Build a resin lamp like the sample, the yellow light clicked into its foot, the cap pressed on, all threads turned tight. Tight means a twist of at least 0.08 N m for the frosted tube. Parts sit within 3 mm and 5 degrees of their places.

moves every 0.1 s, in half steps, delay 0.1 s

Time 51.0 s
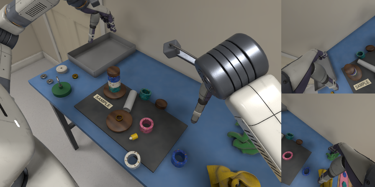C548 R548588321500600500563500578096t515488623i521606624m504606625r487607622l472604602e573571236 L470591407500600500437500422096t515512623i521394624m504394625r487393622l472396602e384586390

hold
R500494500 L500496500
R500482500e500482500 L500482500e500482500
R500466500e500464500 L500464500e500464500
R500452500e500452500 L500450500e500452500
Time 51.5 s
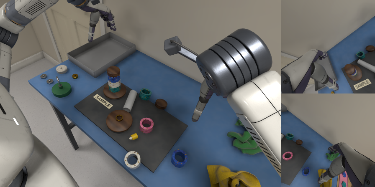C548 R548586321500600500563500578096t515488623i521606624m504606625r487607622l472604602e573570236 L470589407500600500437500422096t515512623i521394624m504394625r487393622l472396602e384585390

R500444498e498450502 L498444498e504450500
R500448500e498454502 L500448500e502452500
R500456500e500458502 L500456500e500456500
R500460500e500458500 L500462500e500460500
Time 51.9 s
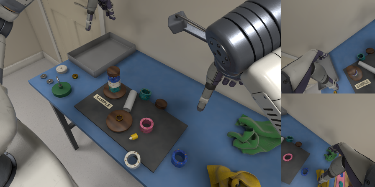C548 R548574321500600500563500578096t515488623i521606624m504606625r487607622l472604602e572560237 L470577407500600500437500422096t515512623i521394624m504394625r487393622l472396602e384575390

R500462500e500458498 L500464500e498460500
R500474500e502464498 L500472500e496466500
R500488500
hold
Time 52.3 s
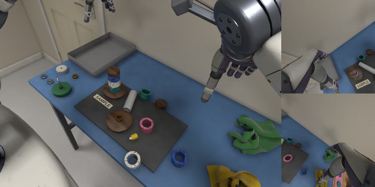C548 R548568321500600500563500578096t515488623i521606624m504606625r487607622l472604602e573552236 L470571407500600500437500422096t515512623i521394624m504394625r487393622l472396602e384567390

hold
hold
hold
hold
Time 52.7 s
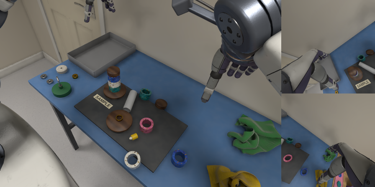C548 R548568321500600500563500578096t515488623i521606624m504606625r487607622l472604602e573551236 L470571407500600500437500422096t515512623i521394624m504394625r487393622l472396602e384567390

Li499500500m500510500r500504501
Li497500500m500534493r500524499l501512505
Li495500500m501555471r501558481l504543504
Li495500500m502550457r502560455l507563481
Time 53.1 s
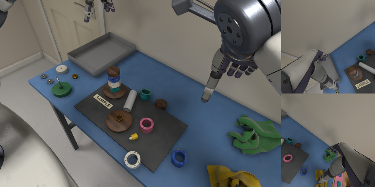C548 R548568321500600500563500578096t515488623i521606624m504606625r487607622l472604602e573551236 L470571407500600500437500422091t515512623i519394624m504417622r487409622l473403606e384567390

Lm502528461r503539449l506551456
Ll503523456
Lm501503492
Lm500500495l500500494
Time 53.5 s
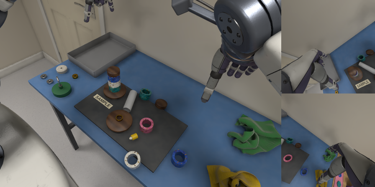C548 R548568321500600500563500578096t515488623i521606624m504606625r487607622l472604602e573551236 L470571407500600500437500422072t515512623i515395624m506456579r490460570l479462565e384566390

Lr500499497l500499497
Lm500499497l501500498
Lr500500498
Lr500500499l500500499
hold
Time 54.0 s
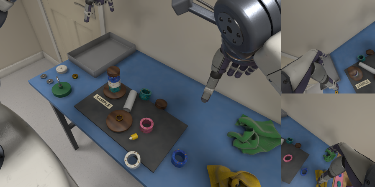C548 R548568321500600500563500578096t515488623i521606624m504606625r487607622l472604602e573551236 L470571407500600500437500422072t515512623i515395624m506456574r490460567l479461560e384566390

hold
L511522478502510502500t500492502i500514502
L522546455504522506500t500488502i500517502
L535572429508536508500t500488501i500515501
R500500500 L542584414512548509500t500489500i500511500
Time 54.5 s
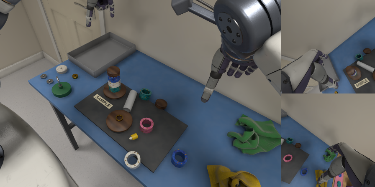C548 R548568321500600500563500578096t515488623i521606624m504606625r487607622l472604602e573551236 L472575402498600501432500427060t515506625i515406626m506456574r490460566l478461560e384568390

L542590406516558511500t500491500i500511500
L540586410516564511500t500490500i500511500e512524509
L536578417518566509500t500490500i500511500e514520507
L531572425518566505500t500491500i500505500
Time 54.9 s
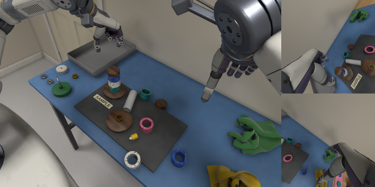C548 R548567321500600500563500578096t515488623i521606624m504606625r487607622l472604602e573551236 L480593385494599514409500458040t515493625i515420626m506456574r490460566l478461560e386573392

L529568429520566503500t500491500i500505500
L527564433520566501500t500491500
L527564433520568497500t500490498i501515497m500500499r500500499l500500499
L525564435518566495500t500497500i500501500m499500500r499500500l501500500
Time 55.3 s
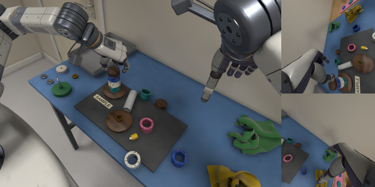C548 R548567321500600500563500578096t515488623i521606624m504606625r487607622l472604602e573551236 L486607370501596530400499505025t515482625i515427626m506456574r490460566l478461560e389579393

L525568433518566493500t500499500
L525574431518566491500m500500501e514538503
L527582429517566489500
L529590425515564489500r501500500
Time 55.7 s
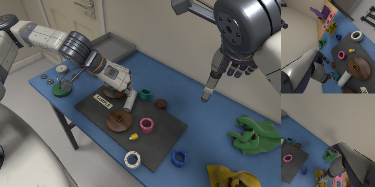C548 R548567321500600500563500578096t515488623i521606624m504606625r487607622l472604602e573551236 L492621357521590537413500550020t515478625i515429626m506456574r489460566l479461560e392587394

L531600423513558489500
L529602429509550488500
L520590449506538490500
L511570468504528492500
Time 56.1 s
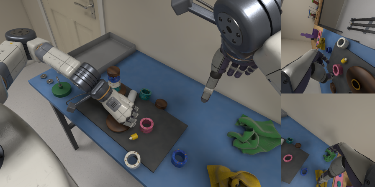C548 R548568321500600500563500578096t515488623i521606624m504606625r487607622l472604602e573551236 L499638343541585533438499578020t515478625i515429626m506456575r490460566l479461560e400600394

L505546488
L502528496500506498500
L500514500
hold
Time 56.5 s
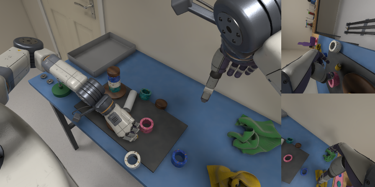C548 R548567321500600500563500578096t515488623i521606624m504606625r487607622l472604602e573551236 L501651337550582528452500588020t515478625i515429626m506456575r490460566l479461560e401606393

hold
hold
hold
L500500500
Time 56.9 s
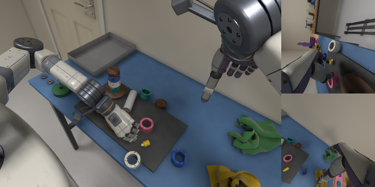C548 R548568321500600500563500578096t515488623i521606624m504606625r487607622l472604602e573551236 L501652337550582527453500588020t515478625i515429626m506456575r490460566l479461560e401606393

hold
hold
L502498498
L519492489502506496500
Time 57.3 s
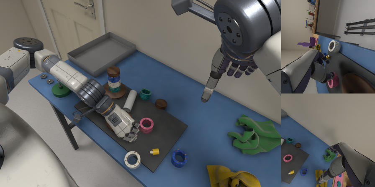C548 R548568321500600500563500578096t515488623i521606624m504606625r487607622l472604602e573551236 L501652337550582527453500588020t515478625i515429626m506456575r490460566l479461560e401606393

L537484476504512492500
L560474459507524484500
L574470447507536478500e582486500
L578480445507538478500e584484498
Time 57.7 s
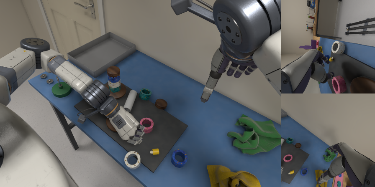C548 R548567321500600500563500578096t515488623i521606624m504606625r487607622l472604602e573551236 L508649332557578525461500592020t515478625i515429626m506456575r490460566l479461560e409606393

L572496451505534478500e574492493
L548518466503522484500e548508490
L523532483502514490500
L504530496
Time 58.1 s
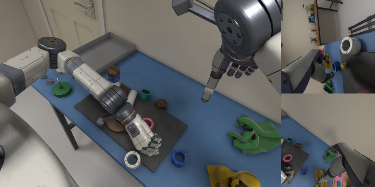C548 R548568321500600500563500578096t515488623i521606624m504606625r487607622l472604602e573551236 L523647321572568513483500598020t515478625i515429626m506456575r490460566l479461560e424605392

L500522500
hold
L500504500
hold
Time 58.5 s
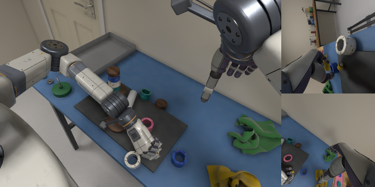C548 R548567321500600500563500578096t515488623i521606624m504606625r487607622l472604602e573551236 L524652321574567511485500599020t515478625i515429626m506456575r490460566l479461560e425607391

hold
L492518506
L485534511
L488542509
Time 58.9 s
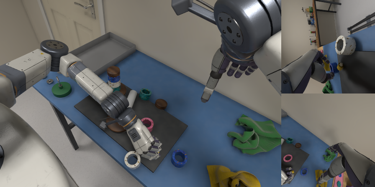C548 R548568321500600500563500578096t515488623i521606624m504606625r487607622l472604602e573551236 L524653321574567511485500599020t515478625i515429626m506456575r490460566l479461560e424608391

L496538504
L500532500
L500520498
hold
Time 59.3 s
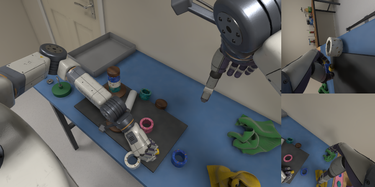C548 R548568321500600500563500578096t515488623i521606624m504606625r487607622l472604602e573551236 L522661322574567511485500599020t515478625i515429626m506456575r490460566l479461560e422611390

L500502500
hold
hold
Lt500494500i500506500
hold
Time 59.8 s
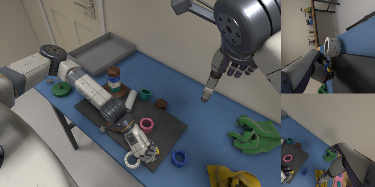C548 R548567321500600500563500578096t515488623i521606624m504606625r487607622l472604602e573551236 L522662322574567511485500599020t515478625i515429626m506456575r490460566l479461560e422612390

Li500506500
Lt500495500i500506500
Lt500495500i500506500
Li500506500
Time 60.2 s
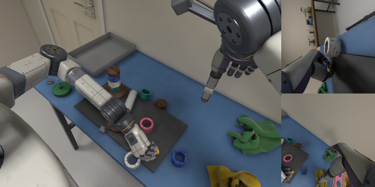C548 R548567321500600500563500578096t515488623i521606624m504606625r487607622l472604602e573551236 L522662322574567511485500599011t515472625i515435626m506456575r490460566l479461560e422612390

Lt500497499i500505499
Lt501490497i502511496m500500498r500500498l500499498
Lt501483494i503517493m500500497r500500497l500500497
Lt501481494i503518493
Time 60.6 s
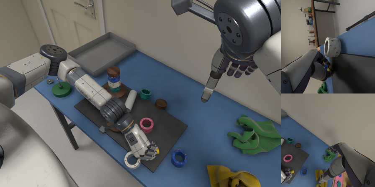C548 R548567321500600500563500578096t515488623i521606624m504606625r487607622l472604602e573551236 L522662322574567511485500599008t515471625i515439626m506456574r490460566l479461559e422612390

L500496500t502480493i503518493m500500497r500500497l501500497
L500480500498500502500t502481494m500500497r500500497
L500464500498496504500m500500497l501499498
L502464498497486512500m500500497r499500497l500500498
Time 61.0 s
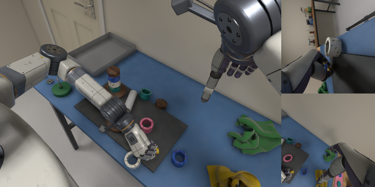C548 R548568321500600500563500578096t515488623i521606624m504606625r487607622l472604602e573551236 L522661322573567511485500599007t515469624i515439625m506456571r491460562l479461556e422611391

L502474498495474522500
L500476500491466528500m500500497r500500497l500500498
L498472504489464530500
L496472508487462531500m500500497r500499498l500499498
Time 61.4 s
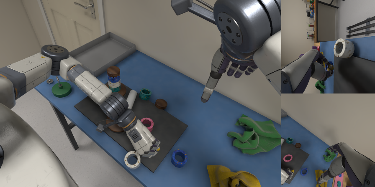C548 R548568321500600500563500578096t515488623i521606624m504606625r487607622l472604602e573551236 L522655323561577519470501595007t515469624i515439625m507456567r490460559l479461553e425612390

L493472512485460533500
L491474516481458531500m500500497l500499499
L489476518479458529500m500499498r500499499l500499499
L487478519477458529500
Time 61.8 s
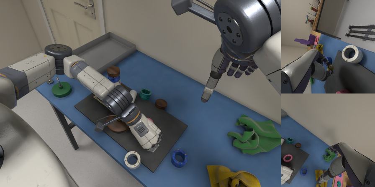C548 R548568321500600500563500578096t515488623i521606624m504606625r487607622l472604602e573551236 L520650325539589523448501585007t515469624i515439625m507456565r490459557l479460552e429609389

L485478521475460527500
L483480525473460523500r499499499l500499500
L481482527473460521500
L479484527471458521500
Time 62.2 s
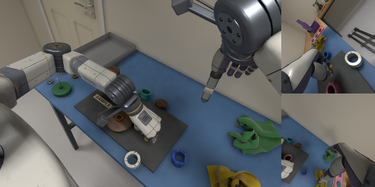C548 R548568321500600500563500578096t515488623i521606624m504606625r487607622l472604602e573551236 L516645329513598513422502563007t515469624i515439625m507455563r490458556l478459551e428608390

L479486529469460519500
L477486531467460515500
L472486535465460513500
L468486537464458510500e432502507
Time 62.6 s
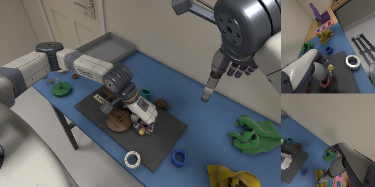C548 R548568321500600500563500578096t515488623i521606624m504606625r487607622l472604602e573551236 L510642334498600492407501537007t515469624i515439625m507455563r490458556l478458551e420608392

L466486539464458508500
L460486542466460505500
L456486546464460502500
L448490554464460498500
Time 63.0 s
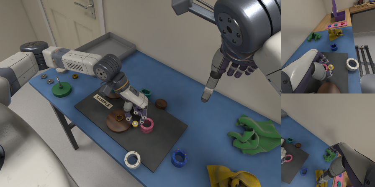C548 R548568321500600500563500578096t515488623i521606624m504606625r487607622l472604602e573551236 L503639341499594466400502508007t515469624i515439625m507455563r490458556l478458551e405609392

L441498560464458496500
L435518563466460495500
L437538559468464493500
L456552540476472493500
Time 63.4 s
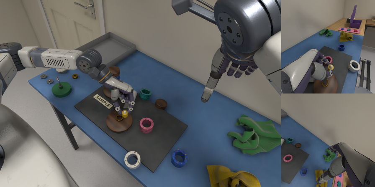C548 R548567321500600500563500578096t515488623i521606624m504606625r487607622l472604602e573551236 L492638352514583445402502478007t515469624i515439625m507455563r490458556l478458551e381609388

L479554519484482495500
L496542506492492498500
L500528502
hold
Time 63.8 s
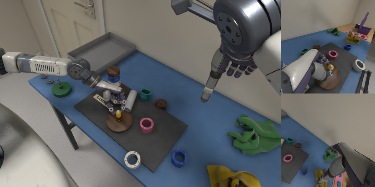C548 R548567321500600500563500578096t515488623i521606624m504606625r487607622l472604602e573551236 L487648358525574438407502464007t515469624i515439625m507455563r490458556l478458551e369611382

hold
hold
hold
L502502500
